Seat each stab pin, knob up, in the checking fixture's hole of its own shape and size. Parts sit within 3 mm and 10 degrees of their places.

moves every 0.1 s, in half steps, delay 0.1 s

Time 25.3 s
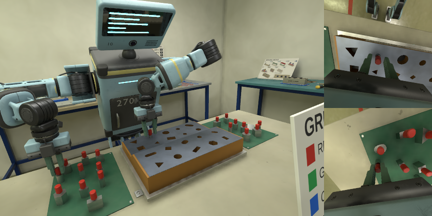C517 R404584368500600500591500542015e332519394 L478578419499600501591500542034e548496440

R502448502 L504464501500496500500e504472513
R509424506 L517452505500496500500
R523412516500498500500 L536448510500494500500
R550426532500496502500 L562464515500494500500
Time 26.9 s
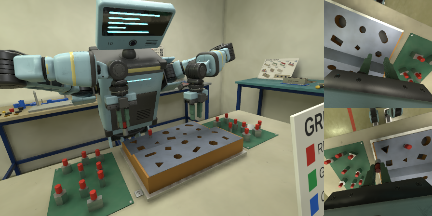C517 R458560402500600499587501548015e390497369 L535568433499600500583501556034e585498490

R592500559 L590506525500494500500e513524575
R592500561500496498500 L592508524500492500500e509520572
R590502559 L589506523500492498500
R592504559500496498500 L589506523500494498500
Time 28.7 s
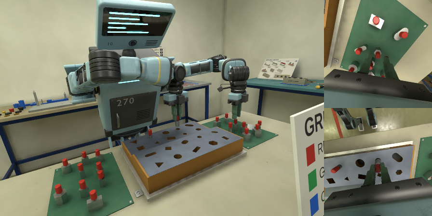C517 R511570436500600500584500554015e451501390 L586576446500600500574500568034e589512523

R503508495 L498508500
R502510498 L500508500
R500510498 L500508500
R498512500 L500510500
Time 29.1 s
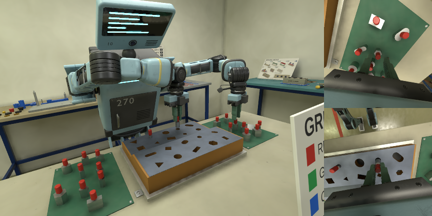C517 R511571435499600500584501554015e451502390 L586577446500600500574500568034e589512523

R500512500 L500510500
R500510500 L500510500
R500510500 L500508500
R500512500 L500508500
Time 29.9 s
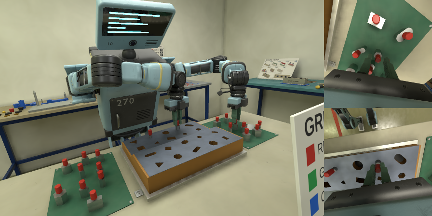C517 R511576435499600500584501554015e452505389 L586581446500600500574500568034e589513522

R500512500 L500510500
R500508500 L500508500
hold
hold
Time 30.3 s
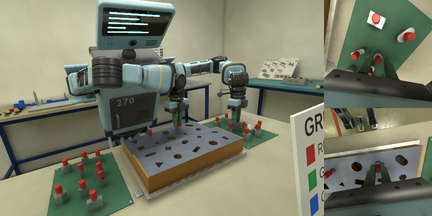C517 R511578435499600500584501554015e452506389 L586583446500600500574500568034e589513522

hold
R500500500
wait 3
R500500500500500500519 L500500500500500500477
hold
hold
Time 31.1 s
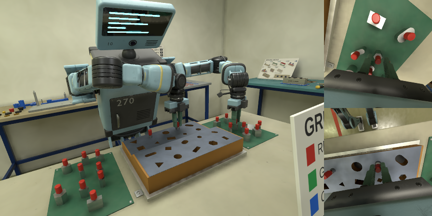C517 R511578435499600500584501554025e452506389 L586583446500600500574500568027e589514522

hold
R500492500 L500496500
R500474500500498500500 L500486500
R493456493500496500500 L500470500
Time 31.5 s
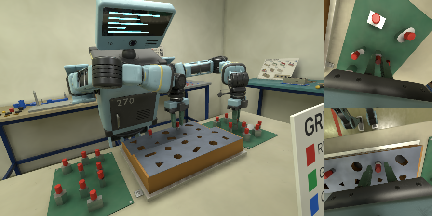C517 R511578435499600500584501554034e452506389 L586583446500600500574500568015e589513522

R474448478500494500500 L498450500500502500500
R454452459500492500500 L494436499500506500500
R435470442500492500500 L485432495500510500500
R423488430500492500500 L470440491500514500500
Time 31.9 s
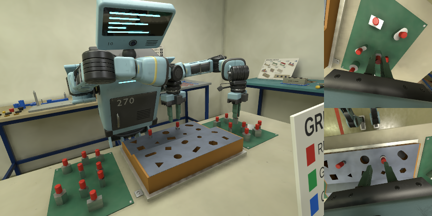C517 R506568431499600500582500558034e445501385 L586574446500600500575500566015e589512523

R418500425500492500500e405496446 L453454486502516500500
R418504427500492500500e403498454 L440470482502514500500
R418506429498494502500e400500463 L431484478500514500500
R418506429498494502500e399506467 L429496478500514500500
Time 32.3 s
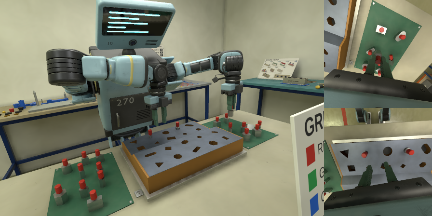C517 R489567416500600500578500562034e425500374 L576563443501600500582499558015e589508519

R418504427500492500500e394508474 L429502478500514502500e499476458
R418504427500492500500e391510481 L429504478500516502500
R418506427500492500500e392512489 L427506478500516500500
R420506429500494500500 L427508480500514500500
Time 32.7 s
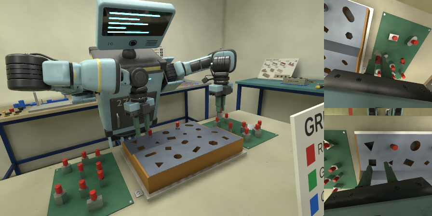C517 R471568400500600500575500567034e402502368 L561563438500600500587500548015e589503510

R418508427498494500500 L429510480500514500500
R418510429498492502500 L431510478498514500500
R420512429500492502500e404516517 L436512481498514500500
R425516432500494500500e410514522 L446514483500514502500
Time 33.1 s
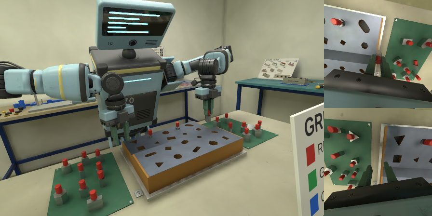C517 R453569385500600500571500571034e378506369 L545566434501600500592499539015e587499498

R435522442500494500500 L459516487500516502500
R450526456498494500500 L472516491500514500500e492496469
R471524473498494500500 L483514495500508500500e495494481
R486520488 L491512497
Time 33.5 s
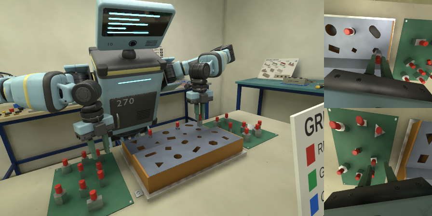C517 R439574372500600500567500574034e363510373 L536569431500600500596500528015e585499489

hold
hold
hold
R500500500
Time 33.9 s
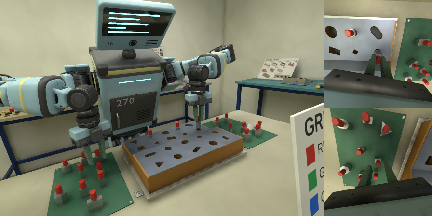C517 R437577371500600500566500575034e361511374 L535571431500600500596500527015e585499488

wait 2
L500500500
R500504500 L500504498500502500500
R502508500 L500508498
R502510500 L500510500
R500510500 L500510500
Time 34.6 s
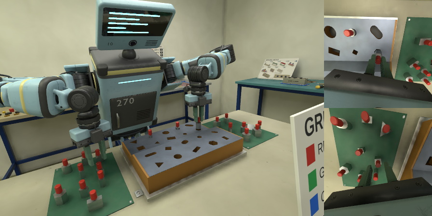C517 R437578371500600500566500575034e361511374 L535572431500600500596500527015e585499487

R500512500 L498510500
R500512500 L500510500
R500510500 L500512500
R500510500 L500512500
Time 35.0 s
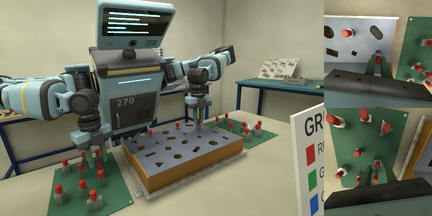C517 R437580371500600500566500575034e361512373 L535574431500600500596500527015e585500487

R500510500 L500510500
R498510500 L500510500
R500510500 L500510500
R500512500 L500512500
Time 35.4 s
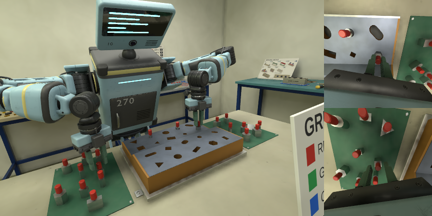C517 R437582371500600500566500575034e362513373 L535577431500600500596500527015e585501486

R500510500 L500510500
hold
hold
hold
L500500500
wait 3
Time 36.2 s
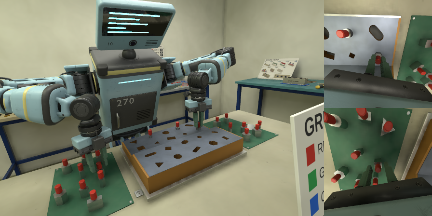C517 R437584371500600500566500575034e362514373 L535578431500600500596500527015e585502486

L500500500500500500513
hold
hold
hold
L500494500
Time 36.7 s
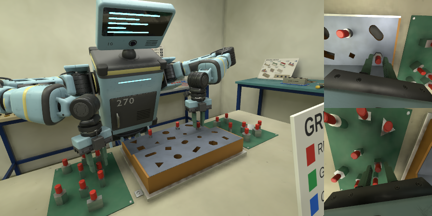C517 R437584371500600500566500575034e362514373 L535578431500600500596500527028e585502486

L500478500
L502460502
L513446506498496498500
L530448509495488497500
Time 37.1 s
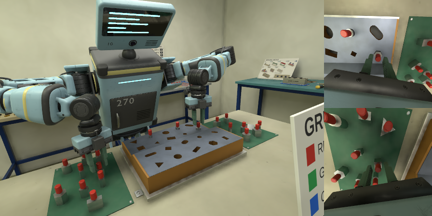C517 R437584371500600500566500575034e362514373 L535573431500600500596500527028e585501487

L556470517490480492500
L573494524488474490500e513510575
L584504528486470488500e513520585
L586504527486468488500e508526582
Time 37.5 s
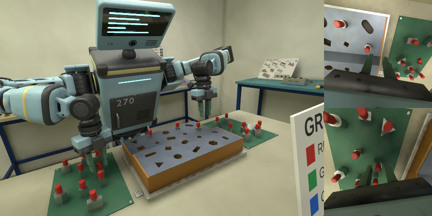C517 R437584371500600500566500575034e362514373 L546567434505600494592498539028e588500500

L586506527486468488500
L586506527486470488500
L586506527486470488500
L586506527486468488500
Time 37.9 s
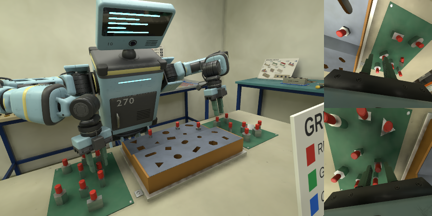C517 R437584371500600500566500575034e362514373 L564568440515598485580496560028e589507518

L586504529486468488500
L586504529487470486500
L582506528488470488500
L576516525488472490500
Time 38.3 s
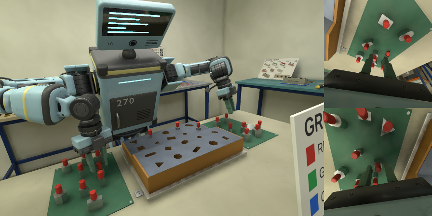C517 R437584371500600500566500575034e362514373 L583568446528594480564497577028e587516532

L554540519490480492500
L532556511495488495500
L515556503
L504542499500500498500
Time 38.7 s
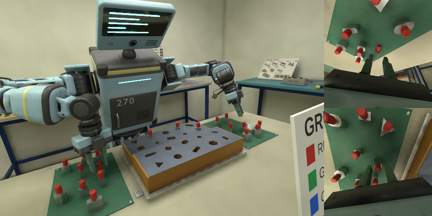C517 R437584371500600500566500575034e362514373 L595576450536591479551500586028e585520538

L498524500
hold
hold
hold
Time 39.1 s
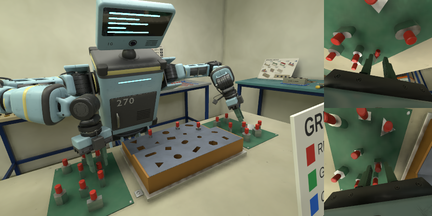C517 R437584371500600500566500575034e362514373 L596582450537591479551500586028e585521537

hold
L511522494
L518540489
L515534491
hold
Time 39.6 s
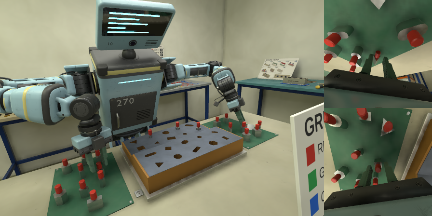C517 R437584371500600500566500575034e362514373 L598586449537591479551500586028e586521536

hold
hold
hold
hold
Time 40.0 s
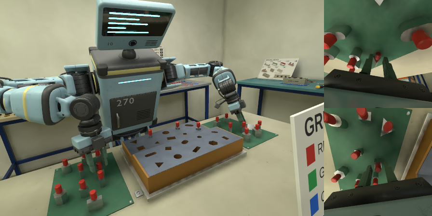C517 R437584371500600500566500575034e362514373 L598588448537591479551500586028e586521535

L502504500
L504508497
L504512497
L504512497
L504510497
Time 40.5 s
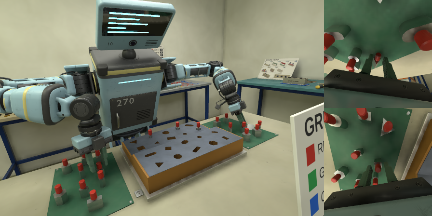C517 R437584371500600500566500575034e362514373 L599589448537591479551500586028e586521534

L504508499
L502504500
hold
hold
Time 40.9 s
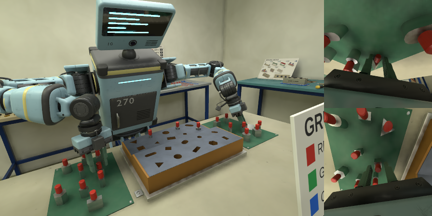C517 R437584371500600500566500575034e362514373 L599591447537591479551500586028e586521534

L500500500498500500483
hold
hold
hold
L500490500
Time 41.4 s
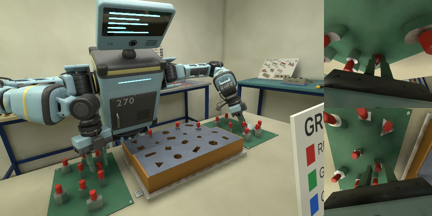C517 R437584371500600500566500575034e362514373 L599591447536590478551500586015e586521534

L500470500
L500448500
L498428500501498504500
L498434500504496511500
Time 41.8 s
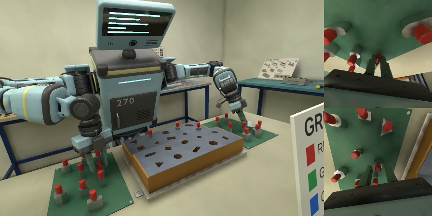C517 R437584371500600500566500575034e362514373 L599585447536590478551501586015e586521536

L500460500506494521500
L500486502507490529500
L498496502506488533500
L496500503506490535500
